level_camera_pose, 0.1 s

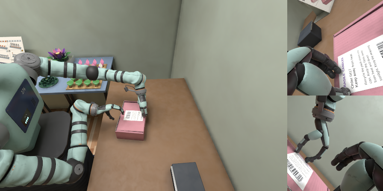R -146 595 485, 67 74 -6, 75 -66 6, 66, tips 13 -9 102, 18 69 105, 3 70 105. L -16 637 537, 1 100 -1, -33 1 94, 29, tips 13 -20 105, 18 -60 105, 3 -62 105. Base. Camera 725, -1 68 73, 100 1 0
R463649371567574494575434506066t500500500i500500500m500500500 L496659384501600499467501594029t500500500i500500500m500500500 B500500500

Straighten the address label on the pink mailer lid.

R464645360567574494575434506056t501513502i500503500m500502500 L496661385500600500467500594034t500501500i499496501m500497502
